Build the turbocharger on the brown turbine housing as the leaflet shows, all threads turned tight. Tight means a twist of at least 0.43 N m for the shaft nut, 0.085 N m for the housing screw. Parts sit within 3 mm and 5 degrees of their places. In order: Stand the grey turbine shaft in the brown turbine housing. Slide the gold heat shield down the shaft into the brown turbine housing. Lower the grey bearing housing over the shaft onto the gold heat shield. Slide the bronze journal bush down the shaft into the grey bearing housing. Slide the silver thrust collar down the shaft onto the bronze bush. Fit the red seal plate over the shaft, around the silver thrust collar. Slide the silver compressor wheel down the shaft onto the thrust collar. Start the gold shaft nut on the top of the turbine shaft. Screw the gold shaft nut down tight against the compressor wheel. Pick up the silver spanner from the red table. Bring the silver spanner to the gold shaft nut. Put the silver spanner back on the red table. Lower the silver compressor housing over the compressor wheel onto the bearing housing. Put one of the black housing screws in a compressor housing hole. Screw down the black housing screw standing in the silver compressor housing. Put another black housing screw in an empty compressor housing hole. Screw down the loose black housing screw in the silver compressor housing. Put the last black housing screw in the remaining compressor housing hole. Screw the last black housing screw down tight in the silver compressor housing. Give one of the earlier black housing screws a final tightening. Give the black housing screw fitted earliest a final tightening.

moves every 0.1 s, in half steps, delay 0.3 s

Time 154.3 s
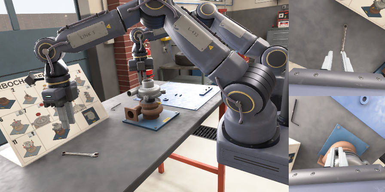C518 R494566484500600500600500492009e571494496 L437566396500600501521499598022e512487407

R496498500500386500500
R496500498499382502500
R498500495499380502500
R498500495500390500493
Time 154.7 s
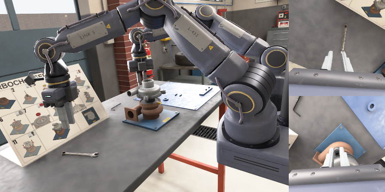C518 R493566484500600500591500542014e570497498 L437566396500600501521499598022e512487407

R499498497502434501500
R502500501500486500500
R506498502499548502500
R508498506500592500500
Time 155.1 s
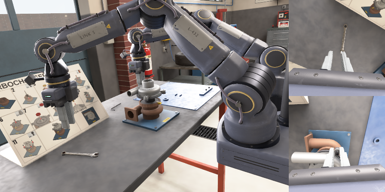C518 R492566483500600500541500591014e569500500 L437566396500600501521499598022e512487407

R509498504500614500500
R509498504500616500500
R510498502500618500497
R511498500500612500505
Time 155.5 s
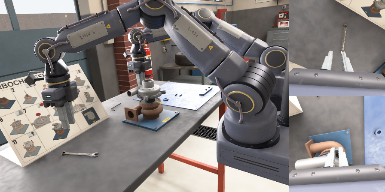C518 R493566484500600500581500559009e570498499 L437566396500600501521499598022e512487407

R507498499500566500500
R503498499500514500500
R499498497500452500500
R498498499500408500500
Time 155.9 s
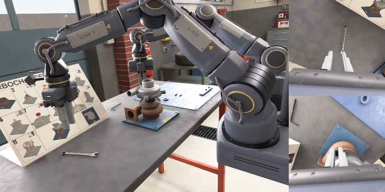C518 R494567484500600500600500492008e571495497 L437566396500600501521499598022e512487407

R496500500500386500500e492518510
R496500498500384500500
R498500495500382500500
R500498496500388500493
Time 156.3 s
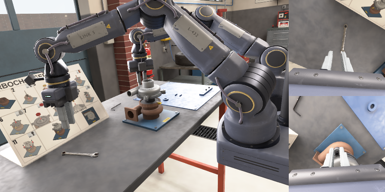C518 R493566484500600500590500543014e570497499 L437566396500600501521499598022e512487407

R501498498499432502500
R502498501499484502500
R506498502500548500500
R507498505500594500500
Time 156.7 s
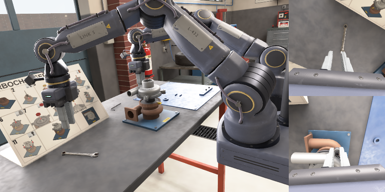C518 R492567483500600500541500591014e569500501 L437566396500600501521499598022e512487407

R508498506500614500500
R509498504500616500500
R510498502500618500497
R510498502500610500505
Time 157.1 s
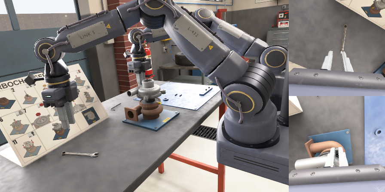C518 R493567484500600500581500559008e570498499 L437566396500600501521499598022e512487407

R506498500500570500500
R504498500500516500500
R500498500500454500500
R496498498500408500500
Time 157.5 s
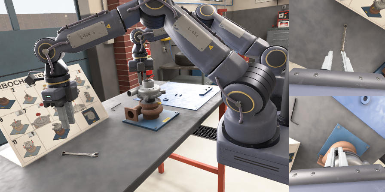C518 R494567484500600500600500492008e571495497 L437566396500600501521499598022e512487407

R496498498500386500500
R497498497500380500500
R498500495500380500500
R498498495499390502500e492514503
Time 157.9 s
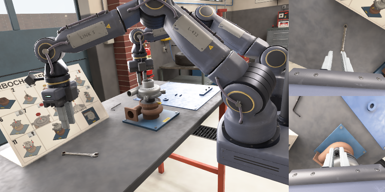C518 R493566484500600500591500542013e570497499 L437566396500600501521499598022e512487407

R499498497499426502500
hold
hold
R504498500500500500500
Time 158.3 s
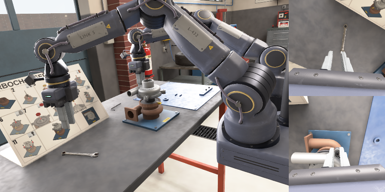C518 R492566483500600500540500592013e569500500 L437566396500600501521499598022e512487407

hold
R504498500500500500493
R504500500500504500500
R504500502500516500500
R506498502500554500500
R507498505500592500500
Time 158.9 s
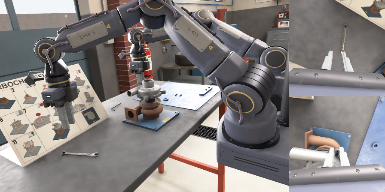C518 R492566483500600500539500592013e569500500 L437566396500600501521499598022e512487407

R508498506500612500500
R509498504500618500500
R509498504500620500500
R510498502500612500505
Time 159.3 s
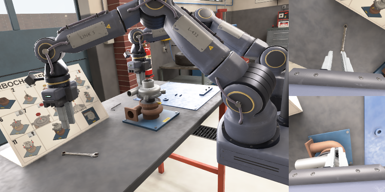C518 R493567484500600500580500559008e570498499 L437566396500600501521499598022e512487407

R506498500500568500500
R504498500500514500500
R500498500500452500500
R497498501500408500500
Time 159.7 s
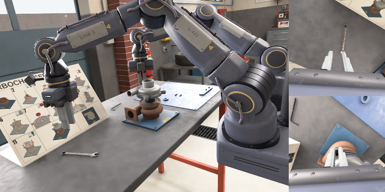C518 R494567484500600500600500492008e571495497 L437566396500600501521499598022e512487407

R496500498500388500500
R497498497502380501500
R498500495502382501500
R498498495500390500493
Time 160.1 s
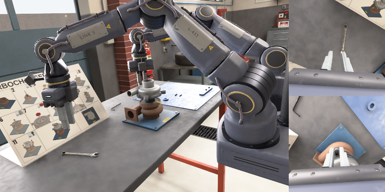C518 R493566484500600500590500543013e570497499 L437566396500600501521499598022e512487407

R501498498500432500500
R502498501499486502500
R506498502499548502500
R507498505500592500500
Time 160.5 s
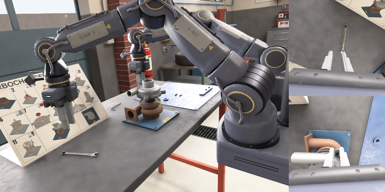C518 R492567483500600500541500591013e569501501 L437566396500600501521499598022e512487407

R508498506500614500500
R509498504500616500500e505480483
R510498502500620500500e504478480
R510498502500612500505
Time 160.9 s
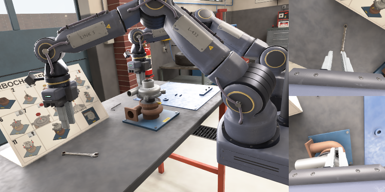C518 R493567484500600500580500559008e570499500 L437566396500600501521499598022e512487407

R506498500500570500500
R504498500500516500500
R500498500500454500500
R498498499500408500500
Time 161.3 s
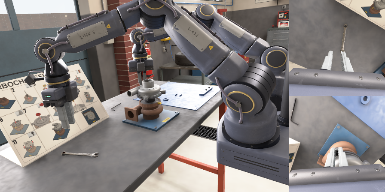C518 R494567484500600500600500492008e571494497 L437566396500600501521499598022e512487407

R496498498500384500500
R495498496500380500500
R498500495500380500500
R498500495500390500493
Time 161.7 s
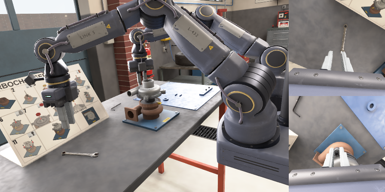C518 R493566484500600500591500542013e570497499 L437566396500600501521499598022e512487407

R501498498500434500500
R502498501500484500500
R506498502499546502500
R507498505499592502500
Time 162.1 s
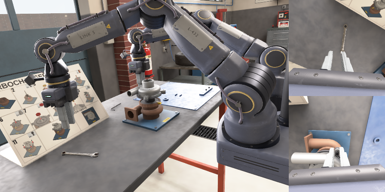C518 R492567483500600500541500591012e569501501 L437566396500600501521499598022e512487407

R509498504500616500500
R509498504500618500500
R510498502500620500500
R511498500500608500505e504480480
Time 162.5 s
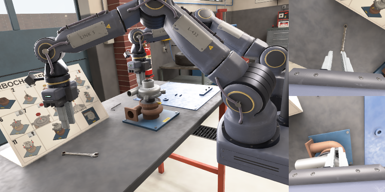C518 R493567484500600500581500559009e570498500 L437566396500600501521499598022e512487407

R509498499500566500500
R504498500500516500500
R500498500500454500500
R497498501500408500500
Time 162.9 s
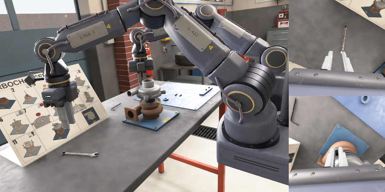C518 R494567484500600500600500492014e571494497 L437566396500600501521499598022e512487407

R496500498500384500500
R494498498500382500500
R497498497500382500500
R500498496500388500500
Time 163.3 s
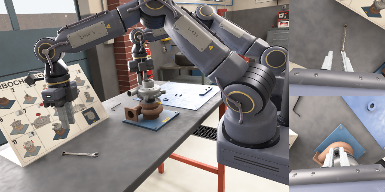C518 R493566484500600500590500543014e570497499 L437566396500600501521499598022e512487407

R502498496500428500500
hold
hold
hold
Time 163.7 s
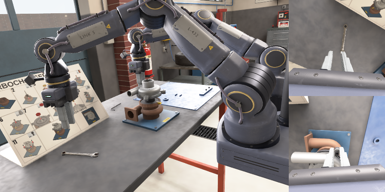C518 R492566483500600500540500592013e569501501 L437566396500600501521499598022e512487407

hold
hold
R503500499
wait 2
R504500500500504500493
R504500500500514500500
R506498502499552502500
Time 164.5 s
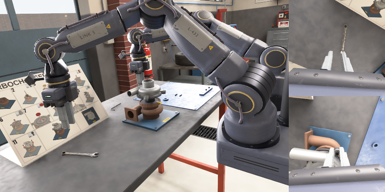C518 R492566483500600500538500592013e569501501 L437566396500600501521499598022e512487407

R507498505499592502500
R508498506500616500500
R509498504501618498500
R512498503500620500500
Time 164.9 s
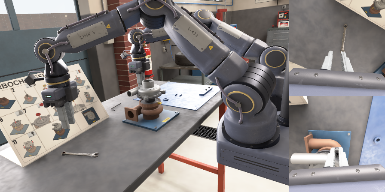C518 R493567483500600500567501574009e570499500 L437566396500600501521499598022e512487407

R512498503500612500505
R508498501500570500500
R504498500500514500500
R500498500500452500500e494508500
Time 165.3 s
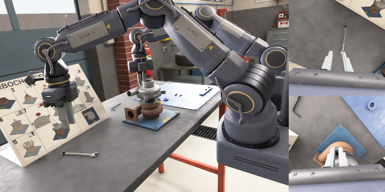C518 R494567484500600500600500502009e571495498 L437566396500600501521499598022e512487407

R498498499500408500500
R496498498500384500500
R494498498500380500500
R497498497502382501500
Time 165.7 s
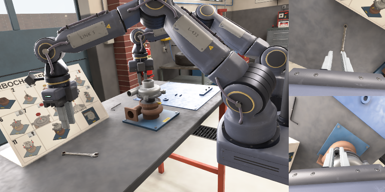C518 R494567484500600500597500522014e571496498 L437566396500600501521499598022e512487407

R498500495502388501493
R501498498500430500500
R502500501500486500500
R506498502499548502500
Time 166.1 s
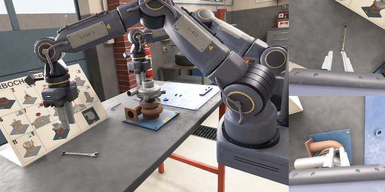C518 R493567483500600500550500587014e569500500 L437566396500600501521499598022e512487407

R507498503499592502500
R509498504500616500500
R510498502500618500497
R510498502500620500500
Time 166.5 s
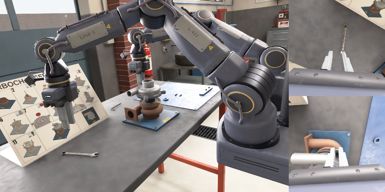C518 R493567483500600500567500574009e570499500 L437566396500600501521499598022e512487407

R511498500498610499505
R509498499498568499500
R504498500500516500500
R501498498500452500500
